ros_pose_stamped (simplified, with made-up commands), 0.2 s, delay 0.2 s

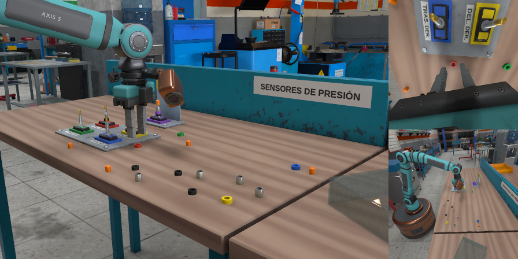R 777 93 43, 0 0 -100, 79 62 0, 32. Camera 543 -873 296, 36 90 -25, 92 -38 -2
pose: {position: {x: 0.7769, y: 0.0932, z: 0.0429}, orientation: {x: -0.438, y: -0.899, z: 0.001, w: 0.002}}
gripper: {position: 0.0317}

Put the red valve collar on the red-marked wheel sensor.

pose: {position: {x: 0.7780, y: 0.0937, z: 0.0287}, orientation: {x: -0.438, y: -0.899, z: 0.001, w: 0.002}}
